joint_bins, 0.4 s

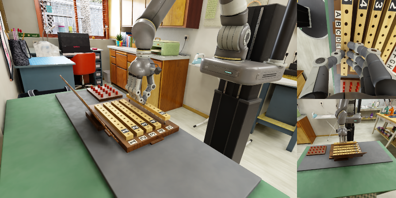R joints -12 30 -24 122 13 37 -46, 501 -69 98, 0 0 -100, 99 14 0, 4, tips 0 -16 176, 30 11 178, 0 11 178, -30 11 178. Torso joints 844. Camera 817 528 362, -47 -80 -37, -87 49 6

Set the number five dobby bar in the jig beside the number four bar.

130 132 130 127 132 124 128 0 128 128 128 128 128 128 128 128 128 128 128 128 128
